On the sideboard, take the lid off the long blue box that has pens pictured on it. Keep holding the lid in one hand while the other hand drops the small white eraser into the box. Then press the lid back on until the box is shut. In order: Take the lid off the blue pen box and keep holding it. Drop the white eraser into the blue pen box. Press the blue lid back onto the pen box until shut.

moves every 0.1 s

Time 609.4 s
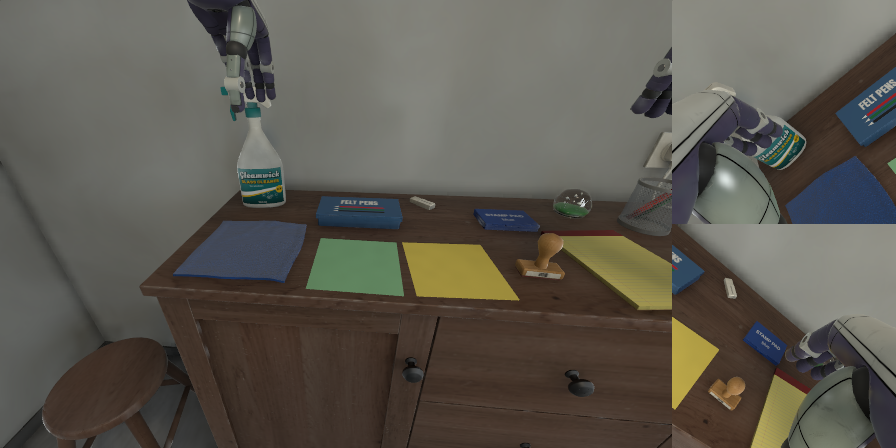C529 R581508318500600500508500600093t515490622i521603619m504605623r487605619l472601598e627506244 L472508354500600500492500400093t515510622i521397619m504395623r487394619l472398598e408500292

hold
Lt500502500i500498499m500499500
Lt500509498i500490495m500494497r500497499l500499500
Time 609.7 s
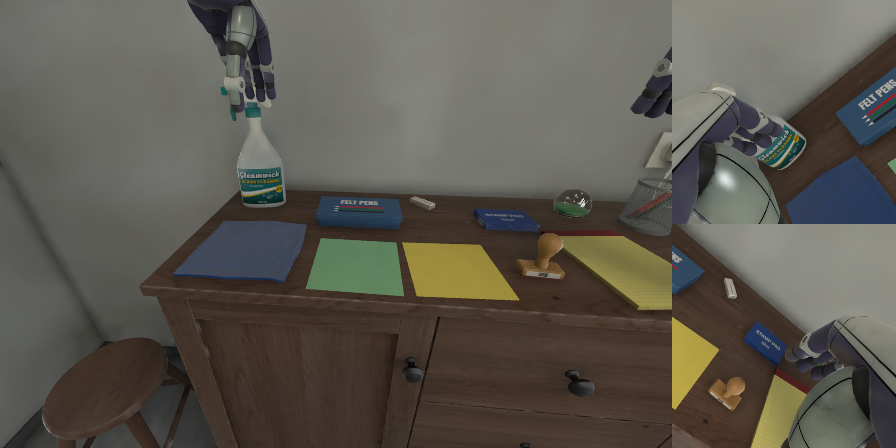C529 R581508318500600500508500600093t515490622i521603619m504605623r487605619l472601598e627506244 L472508354500600500492500400093t515511622i521396619m504395623r487394619l472398598e408500292

Lt498518493i500480488m500485491r500491495l499494496
Lt500522487i500475482m500479485r500480487l499489492
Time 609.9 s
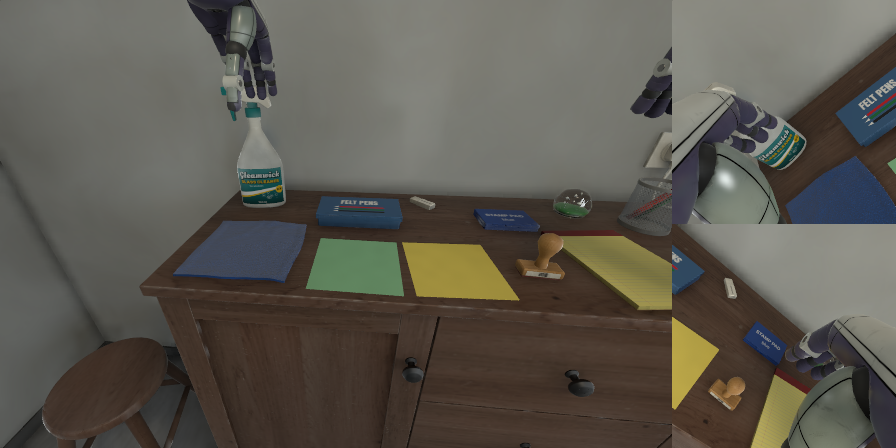C529 R581508318500600500508500600093t515490622i521603619m504605623r487605619l472601598e627506244 L472508354500600500492500400093t514522619i521383612m504385618r487389617l471395596e408500292

Lt502519485i500484486m500480485r500480485l498483485
Lt500510490m500489490r500485487l498485484
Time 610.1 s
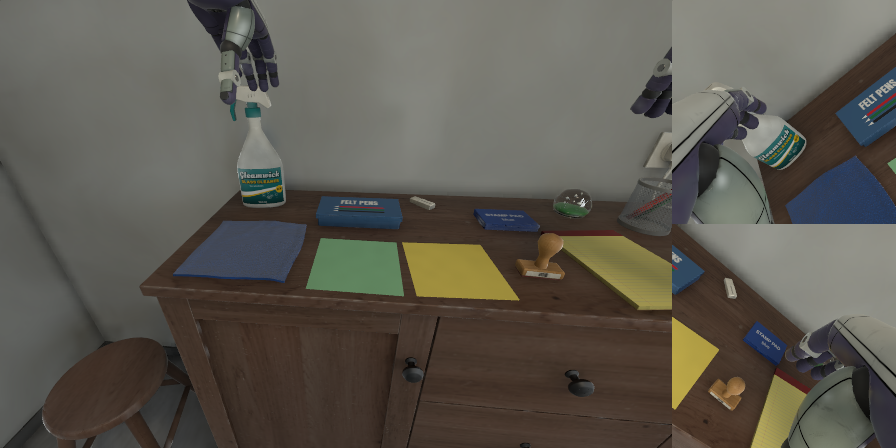C529 R581508318500600500508500600093t515490622i521603619m504605623r487605619l472601598e627506244 L472508354500600500492500400093t516534609i521371602m504372608r487374606l470385588e408500292

Lt500504495i500497496m500493493r500494494
Lt499502497r500495495
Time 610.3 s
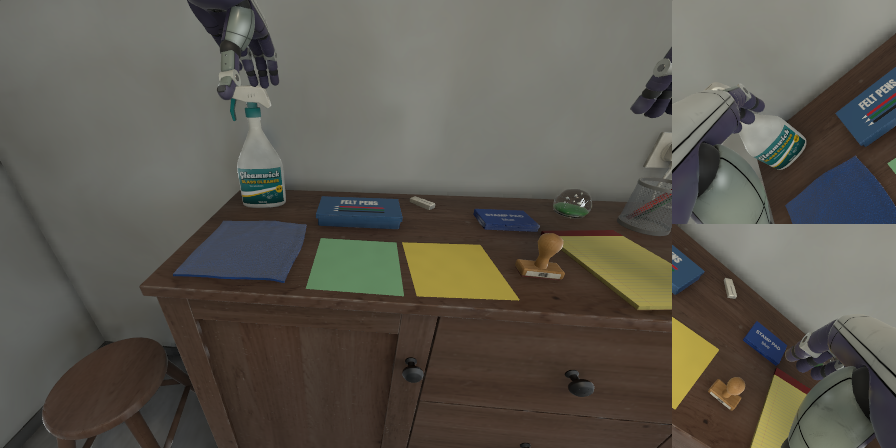C529 R581508318500600500508500600093t515490622i521603619m504605623r487605619l472601598e627506244 L472508354500600500492500400093t515536606i521371601m504370605r487371603l469379581e408500292

Lt500501498i500501500m500500499r500499499
R496502504502500501500 L504504503t500497501i500507506m500506505r500505504l501504505
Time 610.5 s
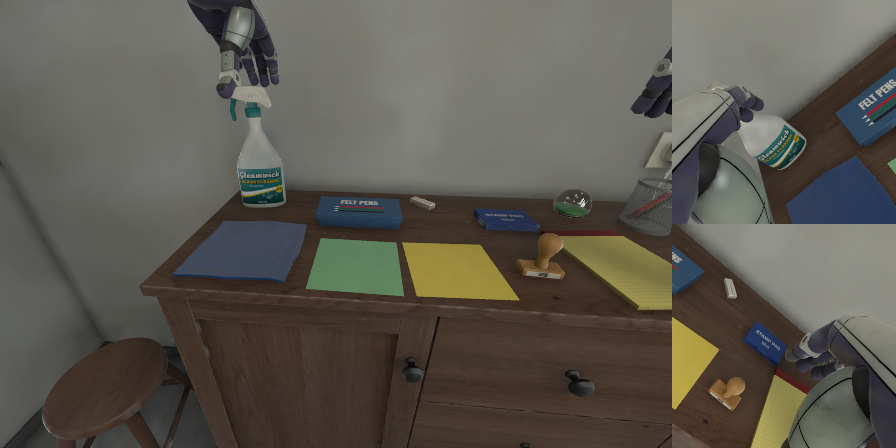C529 R581508318500600500508500600093t515490622i521603619m504605623r487605619l472601598e627506244 L472508354500600500492500400093t515537605i521370600m504368603r487369601l469378579e408500292

R490506510504501502500 L510510510t500493504i500510508m500509508r500509508l502507509
R484511518507502503500 L518518518t500491508i500512510m500511510r500512510l503510511
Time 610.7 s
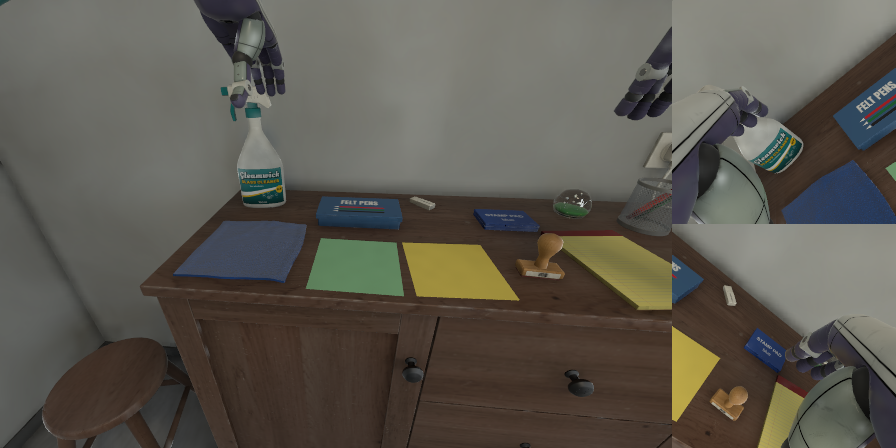C529 R578510321498600504509496600093t515490622i521603619m504605623r487605619l472601598e627507245 L476511357500600500492500400093t515533608i521377606m504375609r487376607l470383586e410501294

R478515525510502505500 L524524524t500490508i500512509m500511509r500511509l502509509
R474518529511502506500 L528528528t500488508i500505504r500505504l501504504
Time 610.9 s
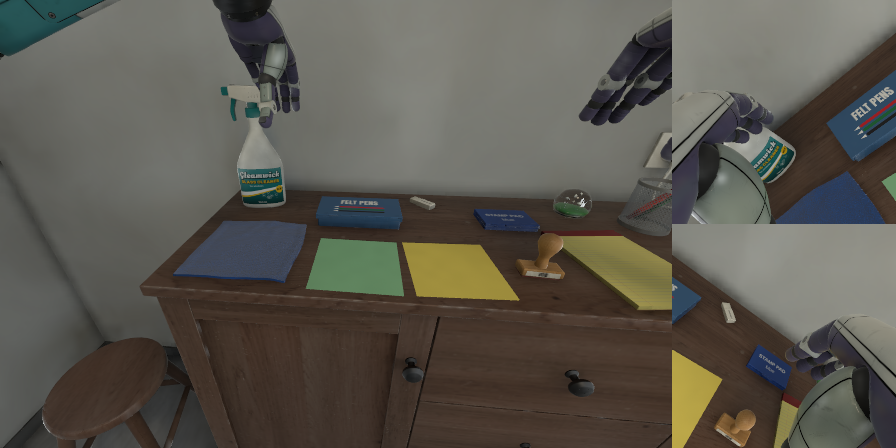C529 R572514327494599512511488599093t515490622i521603619m504605623r487605619l472602598e627508247 L481517363500600500492500400093t515527613i521385612m504382615r487383613l472389591e414503297

R471520532512502507500 L530530529t500495503i500504503r500505503l500503502
R470520532513503507500 L531531530i500503502m500503502l500501501
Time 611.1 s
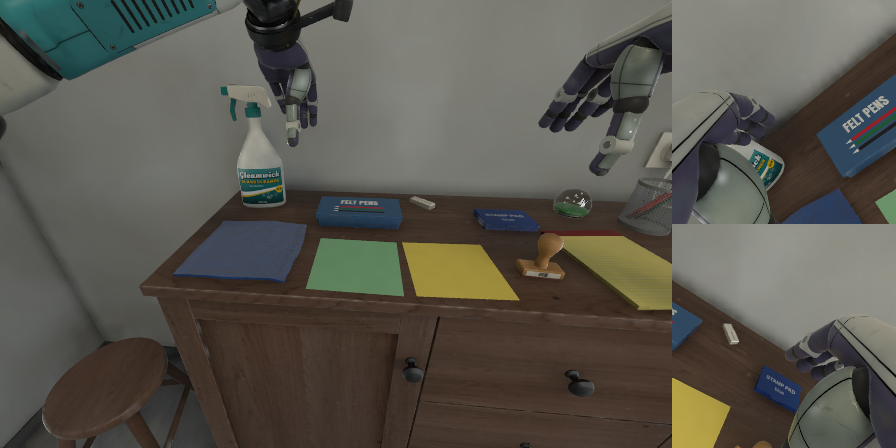C529 R566518335489597521514480597093t515490622i521603619m504605623r487605619l472602598e626509250 L488524370500600499492499400093t515522617i521386613m504384616r487384614l472390592e420505301

R471520532513503507500e494505517 L531531530t500500499i500503502e529510515
R470520532513502507500e493506519 L530532529t500499500
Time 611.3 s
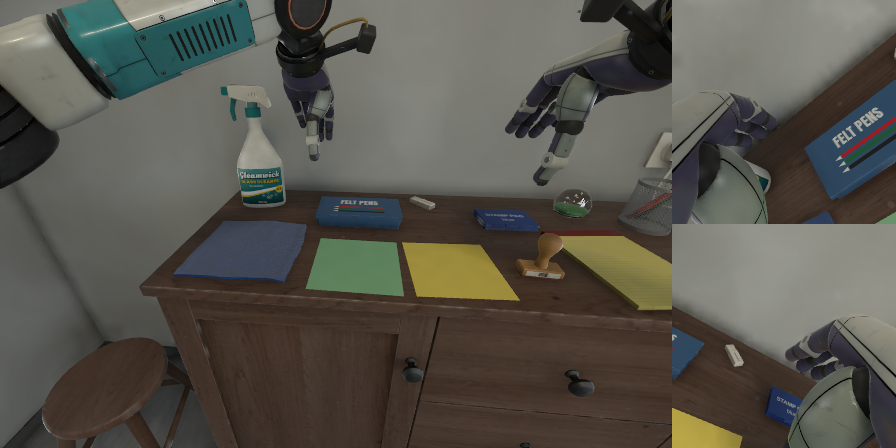C529 R560522341486595528516474595093t515490622i521603619m504605623r487605619l472602598e625510254 L493529375500600499492499400093t514522616i521388614m504385617r487386614l472390592e427508305

R470520532513503507500e491506522 L528534528t501496501
R470521533513503507500 L525537525t500495502i500503501m500502501
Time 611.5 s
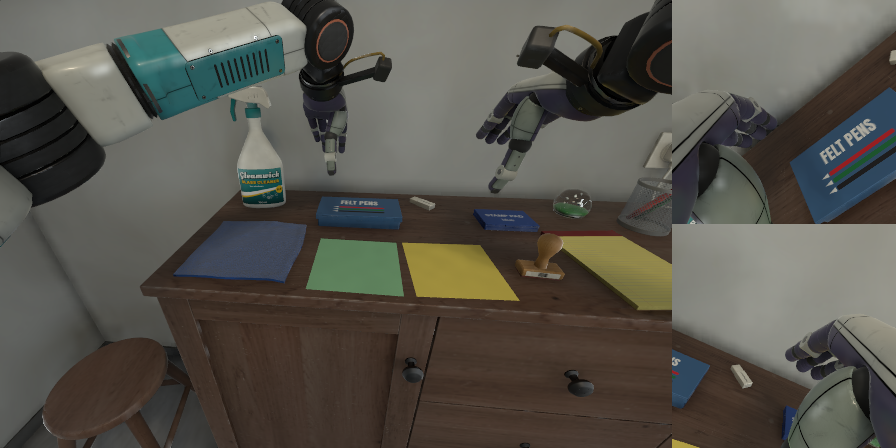C529 R552527350481590540521464591093t515490622i521603619m504605623r487605619l472602598e623512259 L501539383500600499492499400093t515520617i521388614m504386618r487386614l472390593e434511308

R470520533514502506500 L522536521t500499500i500499500m500501500
R470521532513503506500 L517531517t500499500i500499500
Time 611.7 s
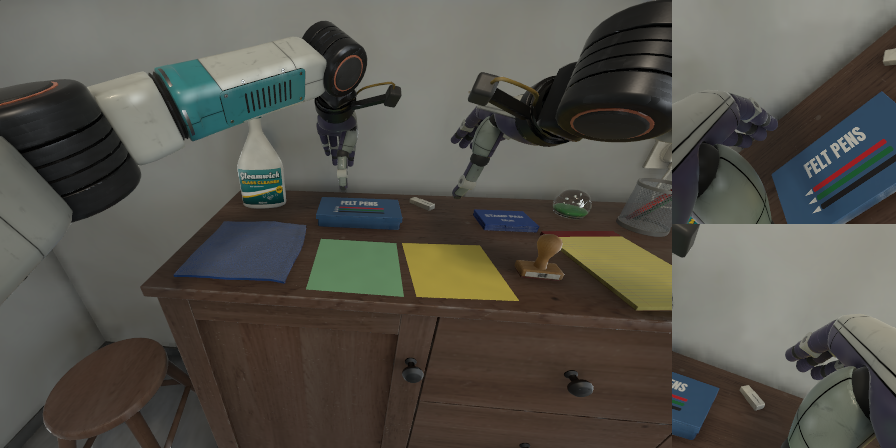C529 R545532358478584549524456587093t515490622i521603619m504605623r487605619l472602598e620515266 L505547387500600499492499400093t515518617i521389614m504387618r487386614l472390593e440515310

R470522532513503507500 L512523512t500501500m500499500
R471524530512502506500 L506513506
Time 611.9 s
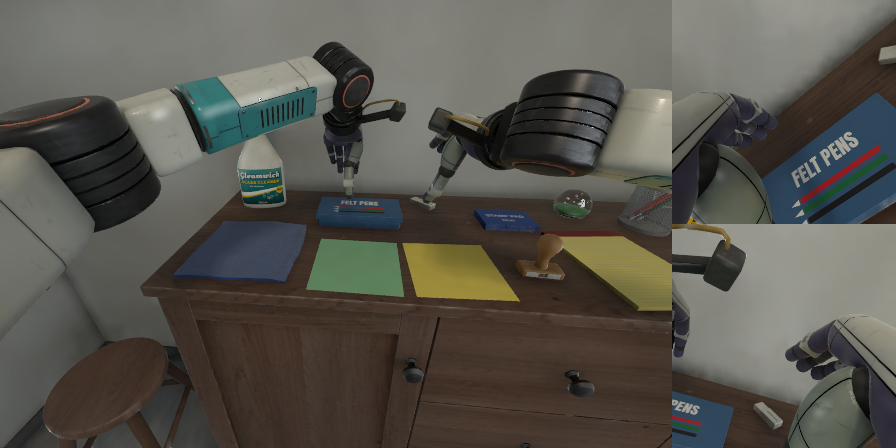C529 R538537365474578556528450582093t515490622i521603619m504605623r487605619l472602598e615519273 L507552390500600499492499400093t515518617i521387614m504386618r487386614l472390593e444518311

R473528528510502505500e478521529 L502504502
R475532525507502504500e478519526
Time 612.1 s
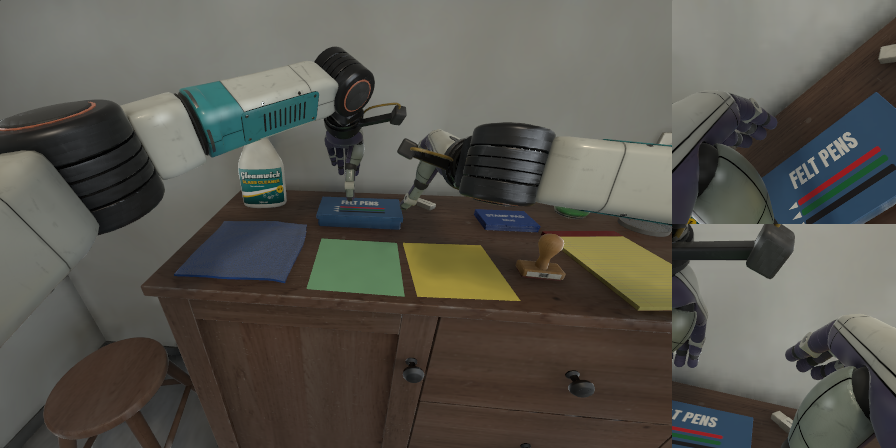C529 R532543371472574562531446578093t515490622i521603619m504605623r487605619l472602598e610523279 L508552390500600500492500400093t515519617i521387614m504386618r487386614l472390593e445519311

R479532520504501502500 L501499499
R485527514
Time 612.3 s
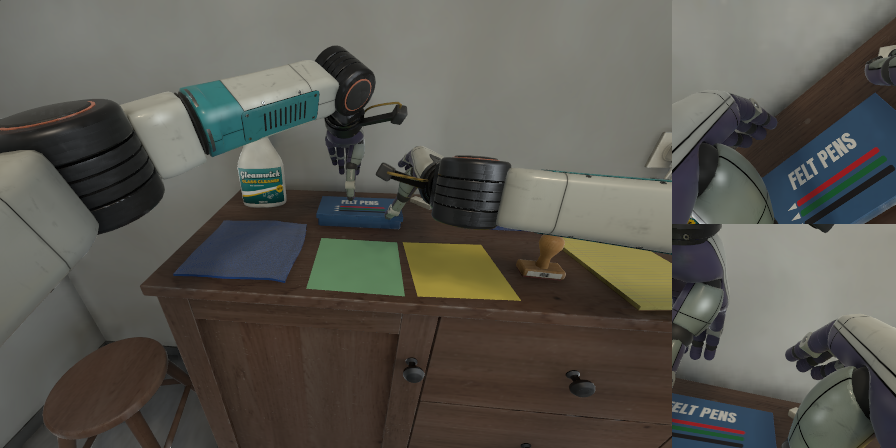C529 R528550375472572563532445577093t515490622i521603619m504605623r487605619l472602598e606527284 L508552390500600500492500400093t515519617i521387614m504386618r487386614l472390593e445519311

R490521509501500500500
R494513504501500500500
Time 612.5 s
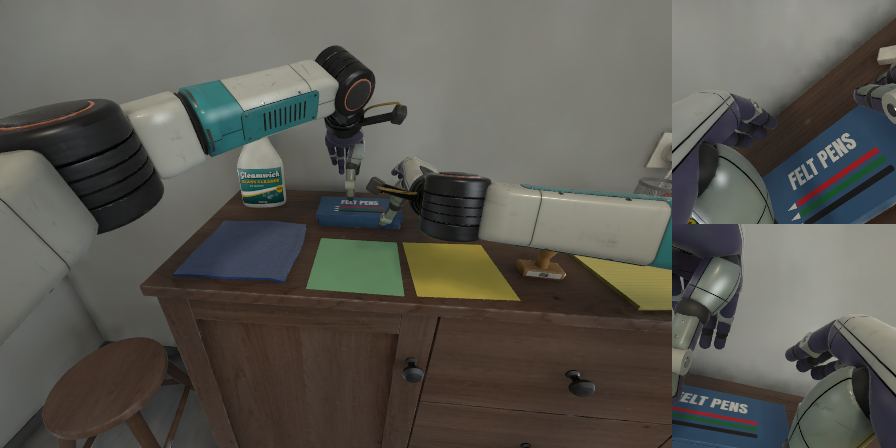C529 R526554377472572564532444577093t515490622i521603619m504605623r487605619l472602598e603531286 L508552390500600500492500400093t515519617i521387614m504386618r487386614l472390593e444519311

R497505501
hold
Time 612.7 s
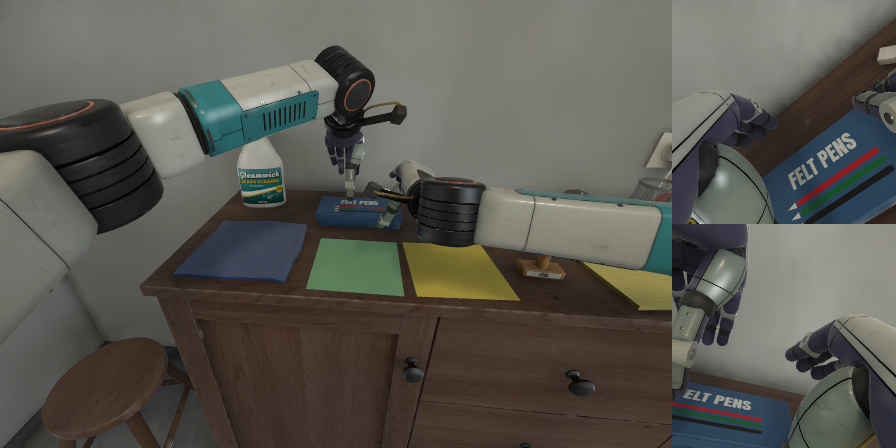C529 R525555377472572564532444577093t515490622i521603619m504605623r487605619l472602598e603532287 L508552390500600500492500400093t515519617i521387614m504386618r487386614l472390593e444519311

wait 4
R499498499
hold
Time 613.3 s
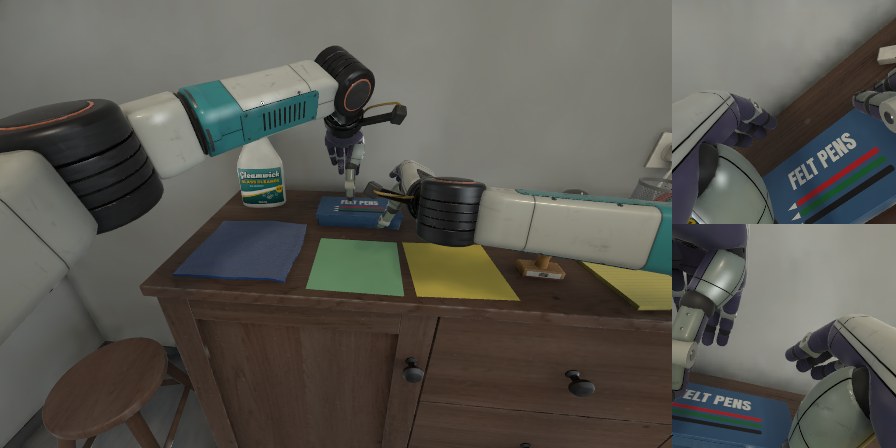C529 R525555377472572564532444577093t515490622i521603619m504605623r487605619l472602598e603532287 L508552390500600500492500400093t515519617i521387614m504386618r487386614l472390593e444519311

hold
R500500500 L500500500t500499500i500502501m500501500
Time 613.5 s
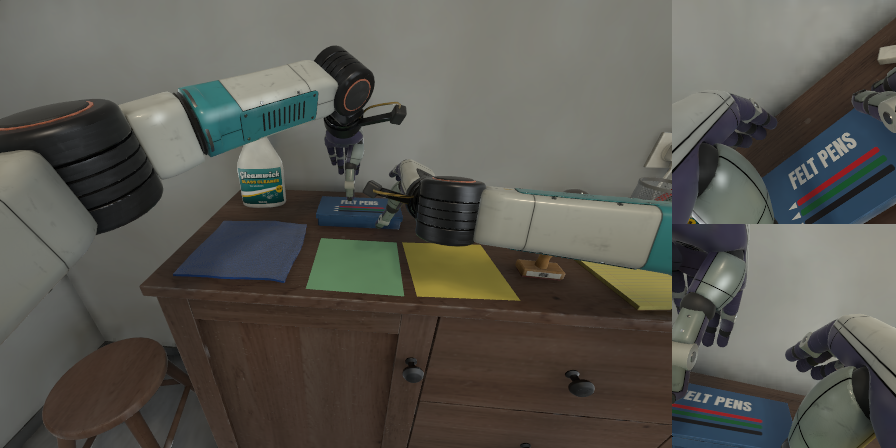C529 R525555377472572564532444577093t515490622i521603619m504605623r487605619l472602598e603532287 L508552390500600500492500400093t515519617i521387614m504386618r487386614l472390593e444519311

R498503503 L502508504t500497501i500503501r500502502l500502502
R495507507 L505517508t500493502i500505502m500503501r500504502l500504503
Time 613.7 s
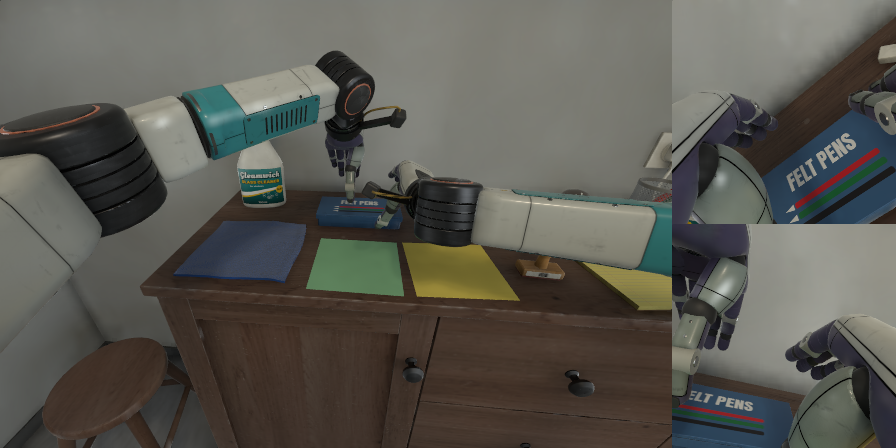C529 R524556378472572564532444577093t515490622i521603619m504605623r487605619l472602598e602532287 L508555391500600500492500400093t515517618i521390615m504387618r487387615l472391593e445520311

R494509510 L506525509t500497502i500503502m500503502r500502501l500502502
R494509511 L504526507t500497501i500502501m500501500r500502501l500502501e506510502
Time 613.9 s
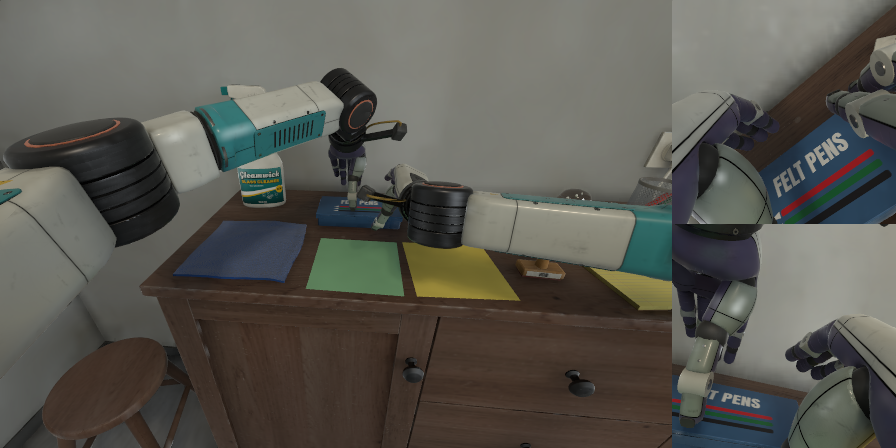C529 R523558381472572564532444577093t515490622i521603619m504605623r487605619l472602598e600533289 L509560393500600500492500400093t515514619i521392616m504389619r488389616l472393595e447523312

R493508511e490503507 L502522504t501490503i500506502m500502501
R494508512e490502507 L501516501t500501500i500502501m500502502r500502501l500502502
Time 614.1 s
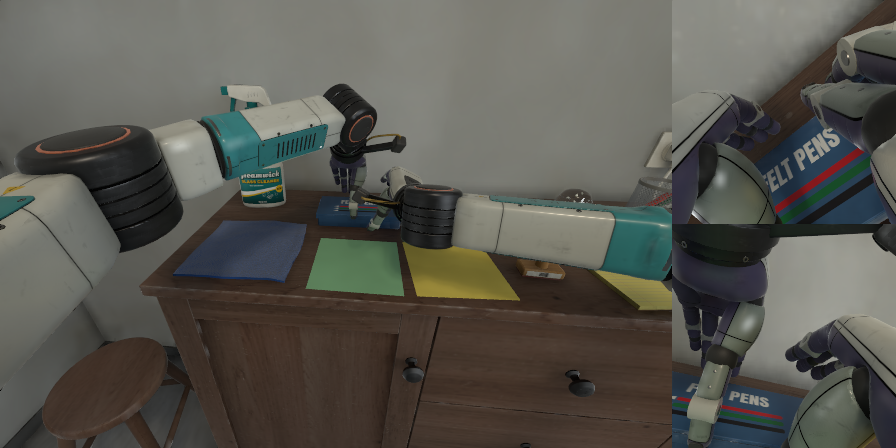C529 R522560383472572564532444577093t515490622i521603619m504605623r487605619l472602598e598534290 L510565394500600500492500400093t515510621i521395617m504389619r488389617l472394595e448524312

R496505512e491502506 L500509499t500500501i500504502m500505503r500505503l500505503
R497504510 Lt500499501i500505502m500508503r500508503l500507505
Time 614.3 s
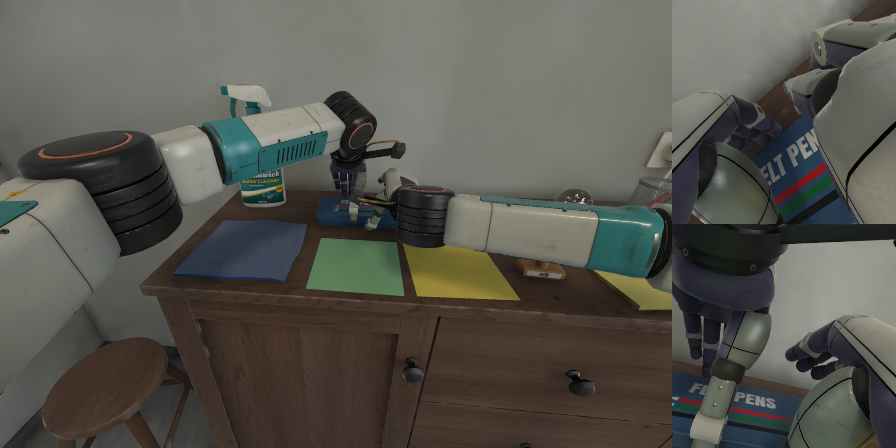C529 R521561385472572564532444577093t515490622i521603619m504605623r487605619l472602598e596535291 L510567394500600500492500400093t515512620i521395618m504391621r488391617l472396596e448525312

R498502509 Lt500493501i500508503m500510502r500510502l500508505
R499501508 Lt500490501i500508503m500511501r500511501l500506504
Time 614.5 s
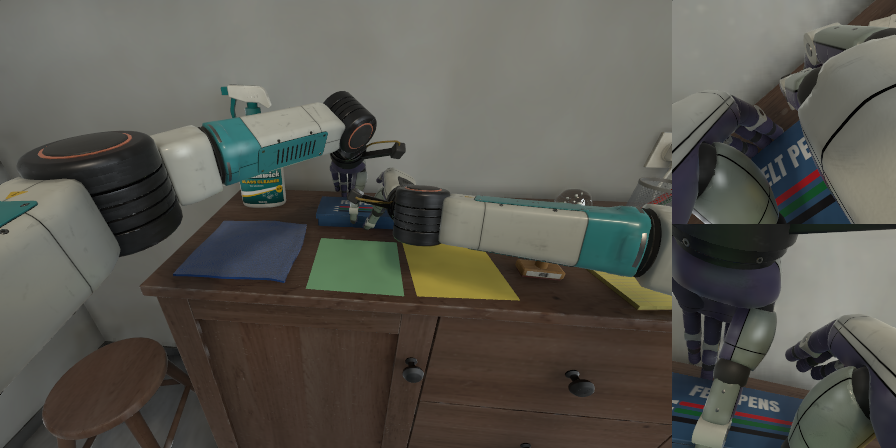C529 R520562388472572564532444577093t515490622i521603619m504605623r487605619l472602598e595535292 L510567394500600500492500400093t515508621i521400620m504399623r488399620l472402600e448525312

R500500508 Lt500495500i500503501m500506500r500504500l500506503
R501499508 Lt500505499i500494498m500501500r500499500l500503501
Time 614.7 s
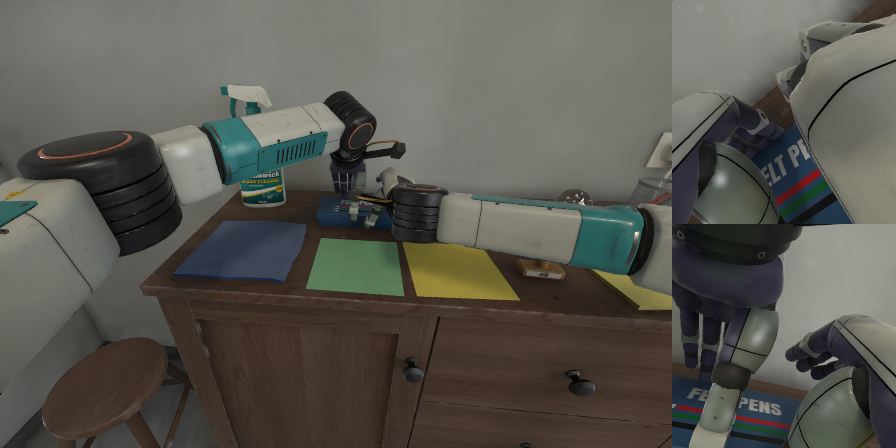C529 R520562390472572564532444577093t515490622i521603619m504605623r487605619l472602598e594536293 L510567394500600500492500400092t515507621i521400620m504401622r488401619l472405602e448525312

R501499509 Lt500492502i500503501m500506500r500501500l500503501
R501499509 Lt499483503i500510503m500509501r500503501
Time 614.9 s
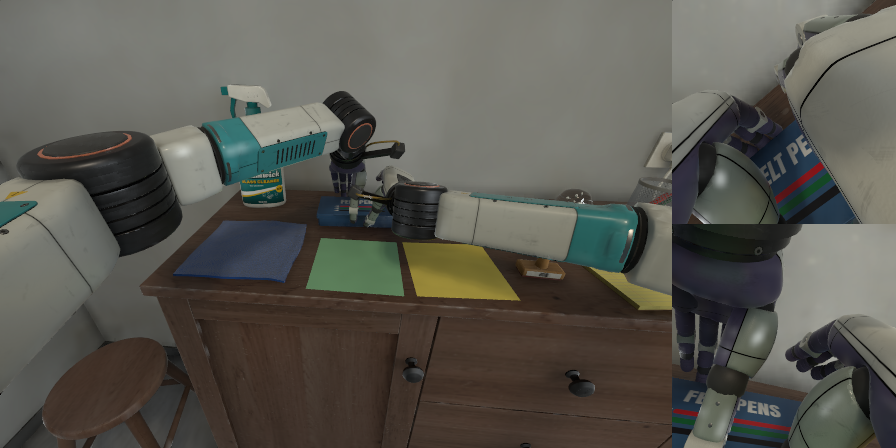C529 R520562392472572564532445577093t514488622i521603619m504605623r487605619l472602598e593536293 L509567394500600500492500400092t515506622i521397619m504400622r487400619l472407602e448525312

R500499508 Lt501474503i500514504m500512501
R500500506t501503501 Lm501513501r500504501
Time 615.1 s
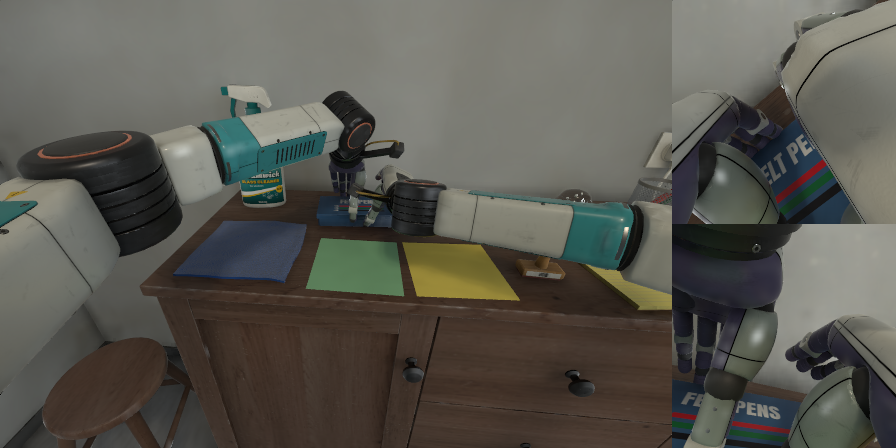C529 R520562393471572563531445577093t514486621i521603619m504605623r487605619l472602598e592536294 L509566394500600500492500400090t516504623i521398620m503400623r487400620l472407602e448525312

R501501504t502505501 L502498498t500479501
R501502503t502506501 L502495498
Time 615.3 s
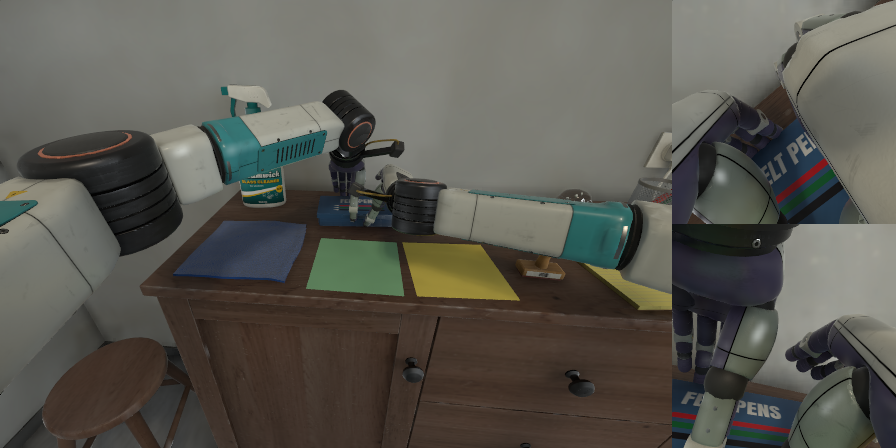C529 R520562393471572563531445577093t514486621i521603619m504605623r487605619l472602598e592536294 L509566394500600500493500400090t516504623i521398620m503400623r487400620l472407602e448525312

R501503502t502507502 L502494498i500513503
R500503501t502508502 L502494497t499479501
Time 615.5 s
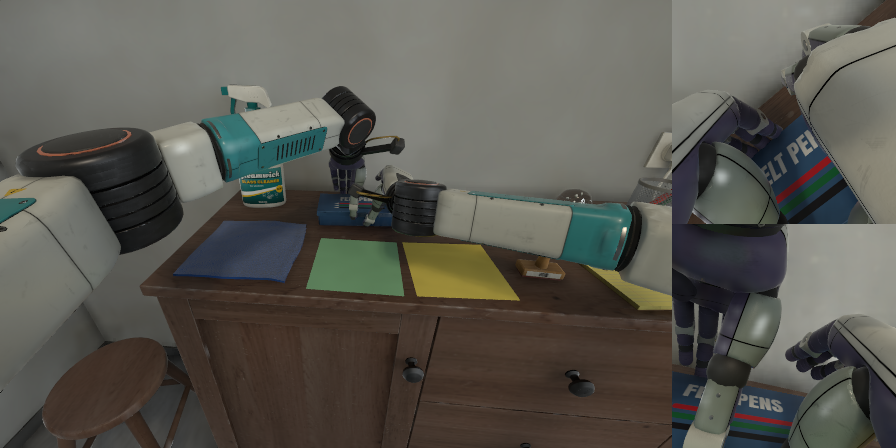C529 R520562393471572563531445577093t515487621i521603619m504605623r487605619l472602598e592536294 L509565394500600500493500400090t516504623i521398620m504400623r487400620l472407602e448525312

R500503498t502508502e500500500 L502495497
R500502495t502509502 L502496498
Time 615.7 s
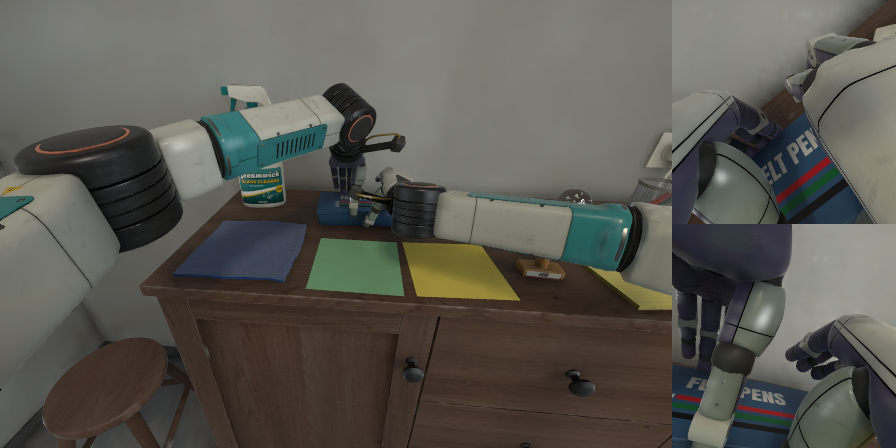C529 R520563393471572563532445577093t515489622i521603619m504605623r487605619l472602598e592536294 L509564394500600500493500400090t516504623i521399620m504400623r487400620l472407602e448524312

R501497490 L501496498
R503493485 L501495498
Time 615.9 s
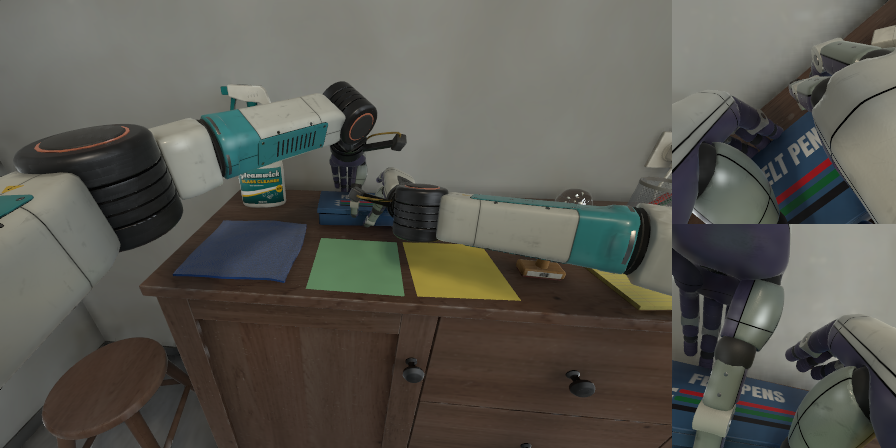C529 R521562390472572563532445577093t516493623i521603619m504605623r487605619l472602598e593536293 L510563394500600500492500400090t516505623i521399620m504401623r487401620l472407602e448524312

R506487482 L500492499
R509482480t499498500 L500489499t498477501i500511503m500511500
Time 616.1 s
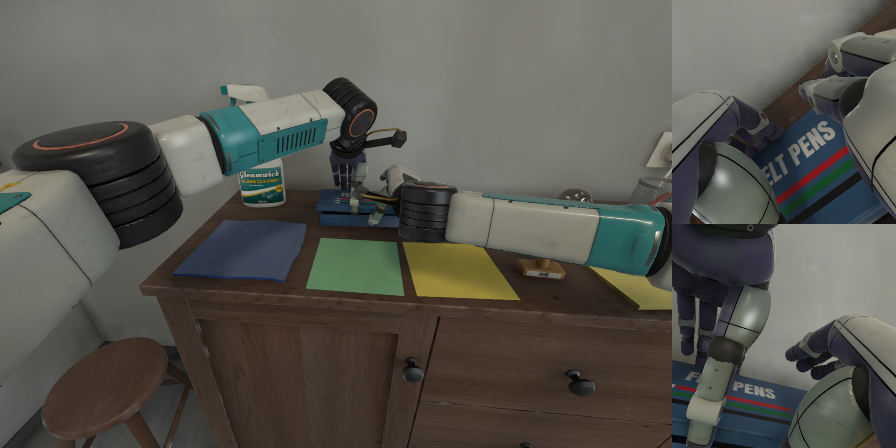C529 R523559386472572564532444576093t516495623i521603619m504605623r487605619l472602598e596535292 L510561394500600500492500400090t516505623i521400620m504401623r487401620l472407602e448523312

R512478479t499496499e518486487 L500485499
R512479480t499495499e517485487 L500485500
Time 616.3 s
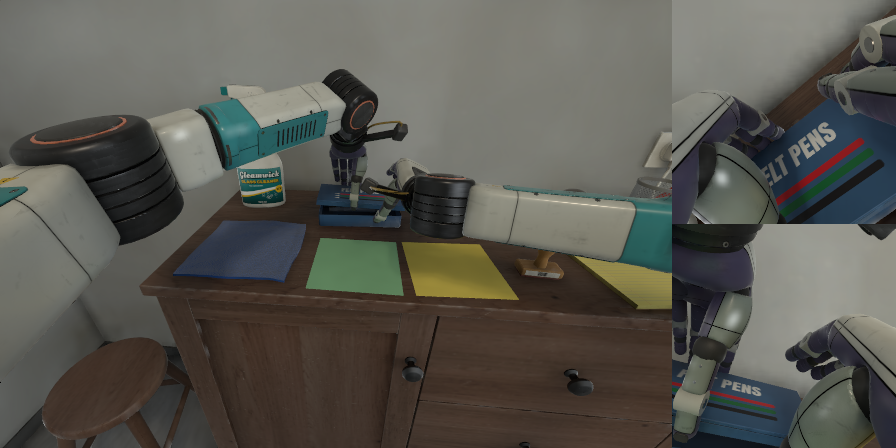C529 R525554382472571564532444576093t516492623i521603619m504605623r487605619l472602598e600532289 L510558394500600500492500400090t515506622i521400620m504402623r487401620l472407602e449522312

R506486487 L499490501
R501495496
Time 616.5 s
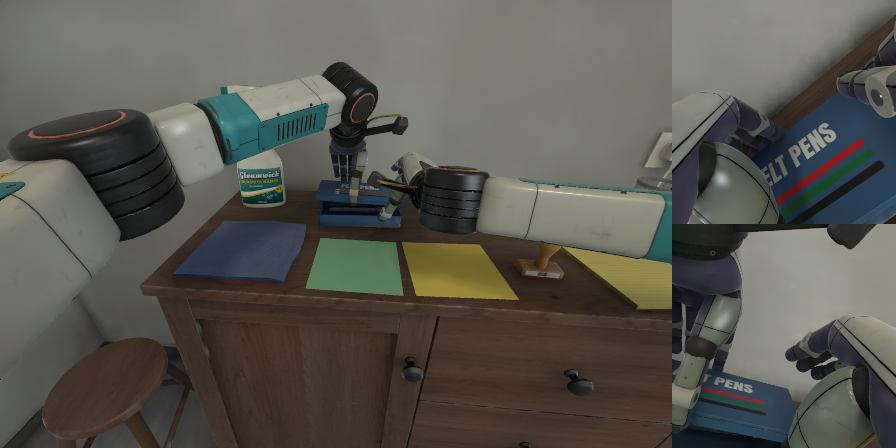C529 R526552379472571564532444577093t515490622i521603619m504605623r487605619l472602598e603530287 L510557394500600500492500400090t514506622i521401620m504402623r487401620l472407602e449521312

hold
hold
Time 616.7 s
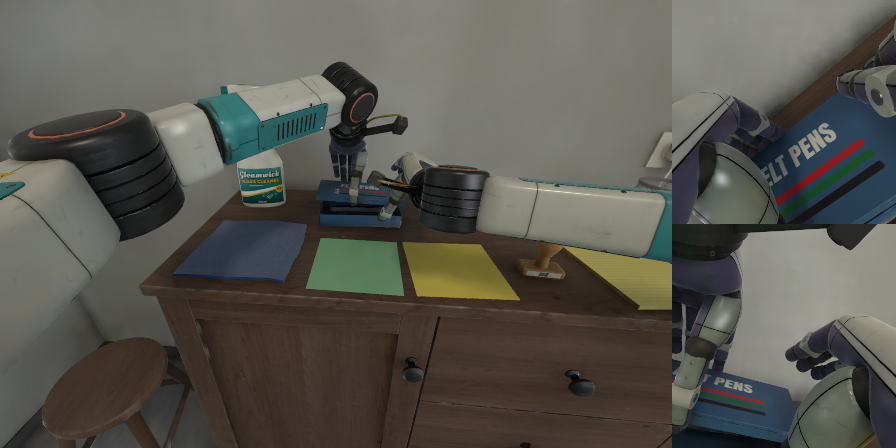C529 R526552380472572564532444577093t515490622i521603619m504605623r487605619l472602598e603530287 L510557394500600500492500400090t514506622i521401620m504402623r487401620l472407602e449521311

L501498498
hold
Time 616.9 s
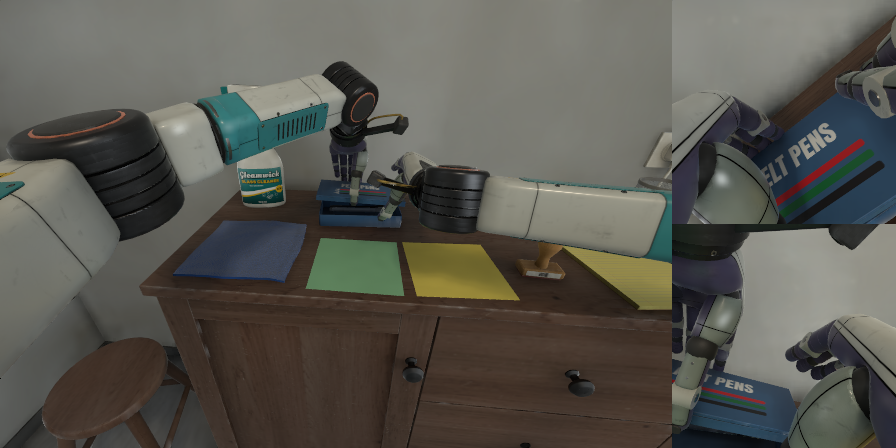C529 R526552379472572564532444577093t515490622i521603619m504605623r487605619l472602598e603530287 L510557394500600500492500400090t514506622i521401620m504402623r487401620l472407602e449521311

Rm500499500 Lt501476501i499509502m501510500r501502500
Ri498500500m500488501r500493502l500499501
Ri496500500m500458493r500469502l501484506
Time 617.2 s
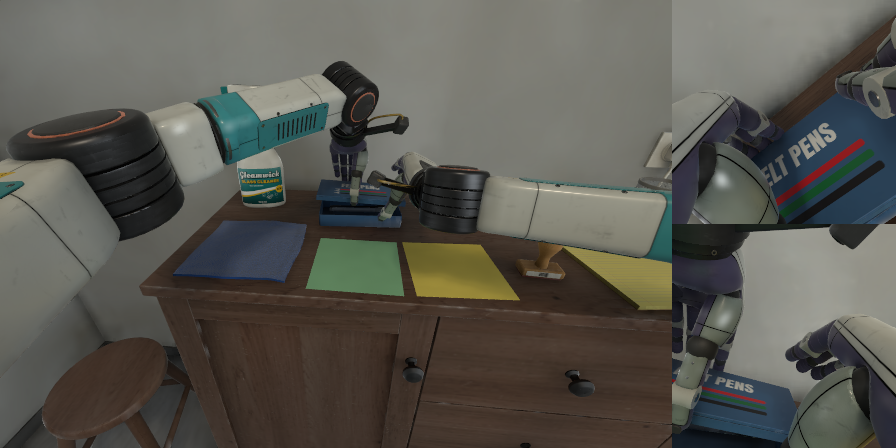C529 R526552379472572564532444577093t515490622i521603619m504603623r487604620l472601598e603530287 L510557394500600500492500400090t515506622i521401620m504402623r488401619l472407602e449521311

Ri495500500m501444481r502439485l505455503
Rm502448469r503436461l508439485 Lr500503501
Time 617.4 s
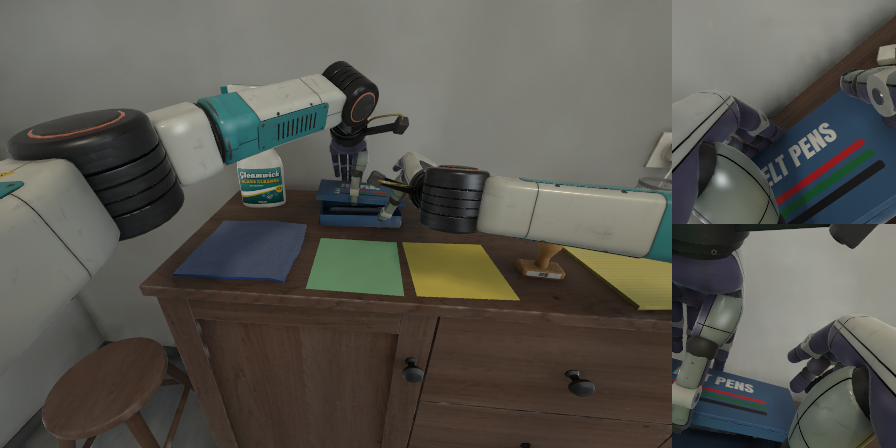C529 R526552379472572564532444577086t515490622i519603619m504579622r488587623l472593602e603530287 L510557394500600500492500400090t515506622i521401620m504402623r488401619l472407602e449521312

Rm502471474r502457457l508450470
Ri499500500r501483471l505473472
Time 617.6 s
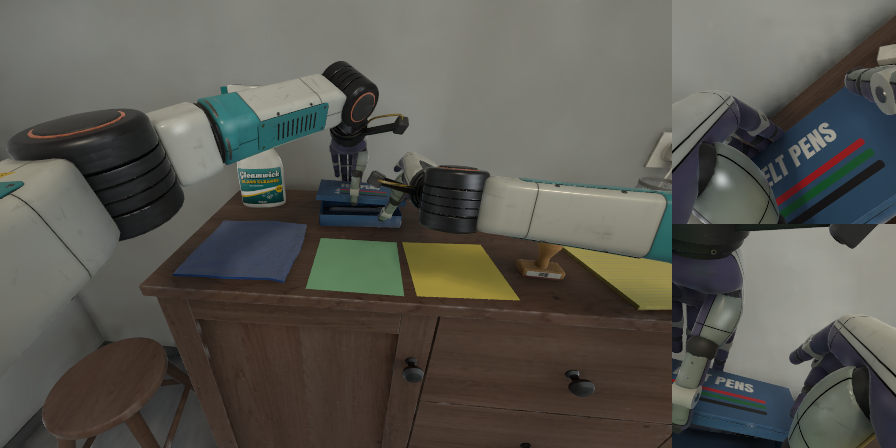C529 R526552379472572564532444577067t515490622i516603619m505541597r490535590l478542590e603530287 L510557394500600500492500400090t515506622i521401620m504402623r488402620l472407602e449521312

Rm501495492r501497493l503491483
Rm500497493r501499497l502497492
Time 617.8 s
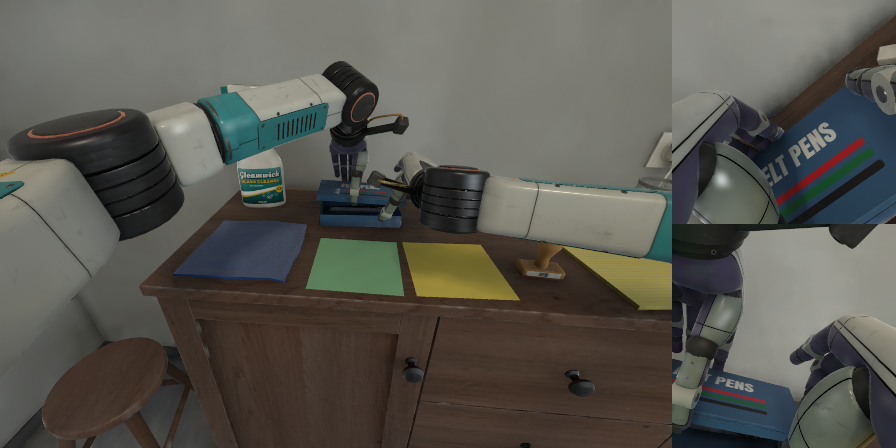C529 R526552379472572564532444577066t515490622i516603619m506539592r491531580l480534576e603530287 L510557394500600500492500400090t515506622i521401620m504402623r488402620l472407602e449521312

R502499501500499498500t500504500i500497501m500498495l502499495 L494499497
R504498503499498495500t500505500i500496501 L484498494
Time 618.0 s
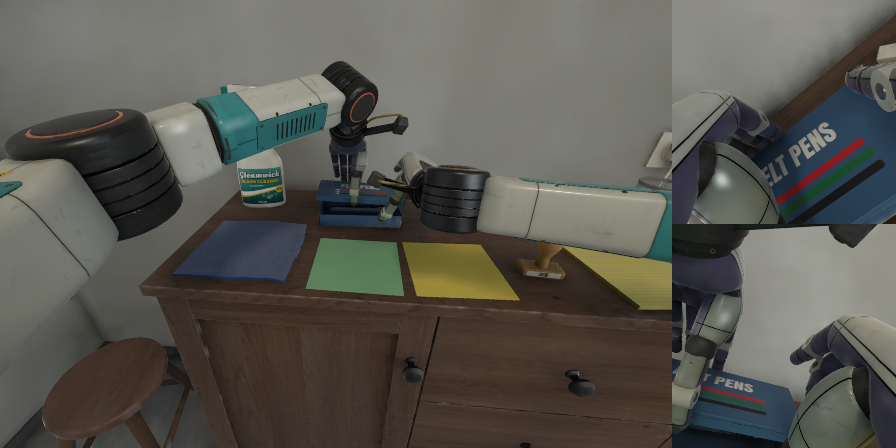C529 R527552380472572564531444577064t515490622i516603619m506537588r491531580l481533572e603530287 L509557393500600500492500400090t515506622i521401620m504402623r488402620l472407602e448521311

R506496505497496492500t500505500i500496501r500500498 L471496490
R509495507496494488500t500505500 L461495485
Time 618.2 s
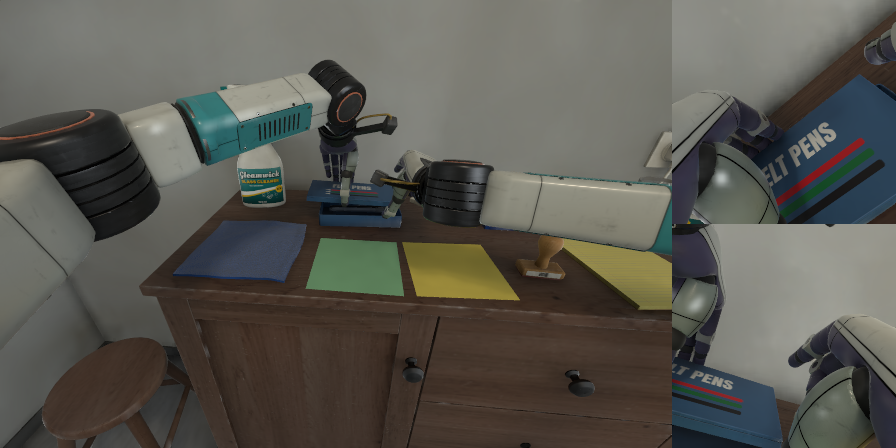C529 R528552381475575561525444579059t515494622i516600620m506537587r491531579l481533571e603528286 L503556391500600500492500400090t515506622i521401620m504402623r488402620l472407602e440521311

R512495509495492486500 L455494482e451497490
R513495510495492485500 L451494481e448498485
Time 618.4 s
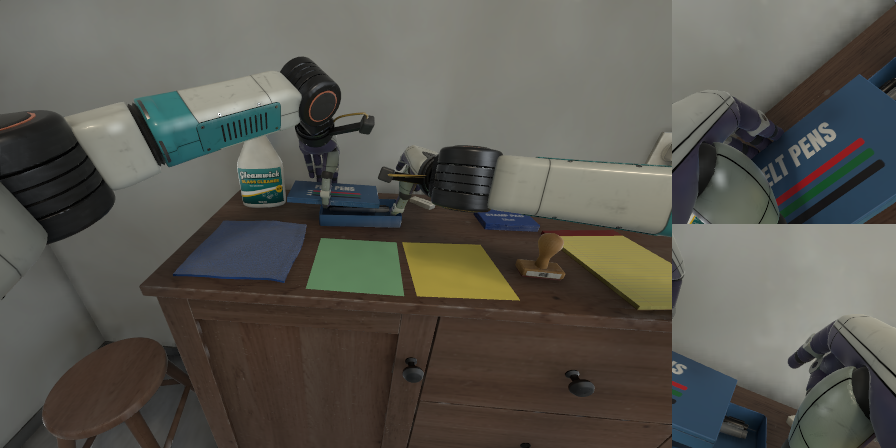C529 R531551383480580557514445582056t515497622i516599620m506537587r491531578l481533571e604524285 L493555387500600501492501400090t515506622i521401620m504402623r488402620l472407602e429521308

R513494510495492484500l501500500 L451494481e453499484
R512496510495492484500 L454496482e457501482
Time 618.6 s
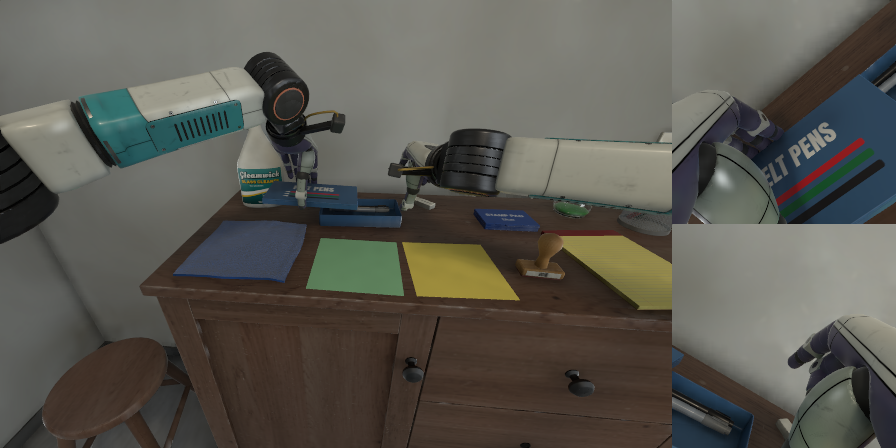C529 R534551385487584553502447585055t515498622i516599620m506537587r491531578l481533571e603520285 L482554383500600501492501400090t515506622i521401620m504402623r488402620l472407602e418521304

R512495510495492484500 L462495485e465501483
R512498510495492484500t500506501i500499501m500499499r500500499l501500499 L472496488e476500487
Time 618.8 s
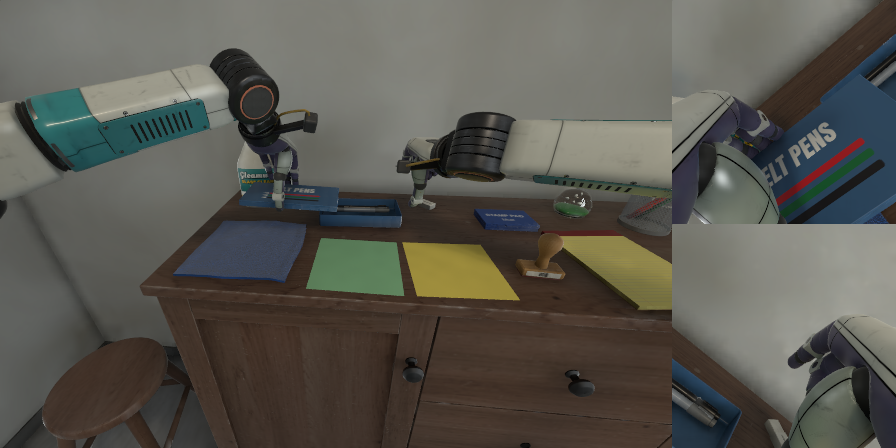C529 R536550387492586550494449586055t515498622i516599620m506537587r491531578l481533571e602516285 L475553380500600501492501400090t515506622i521401620m504402623r488402620l472407602e410521301

R511498512495492485500t499500500i500503499r500500499l501500500 L483497493t501475502r500502500
R511499512495492485500i500501500r500501500 L493498497
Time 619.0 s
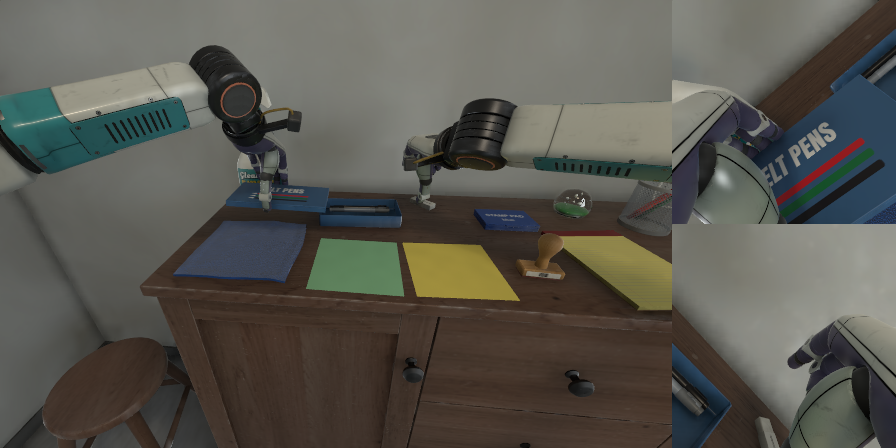C529 R540550390501589546480455587052t515501623i516599620m506536587r491531578l482532570e600512286 L469553378500600501492501400090t515506622i521401620m504402623r488402620l472407602e407521298

R511501512495492484500i500497501r499500500
R511502513495492484500t500507500i500493502m500500499r500500499l501500499e485487505
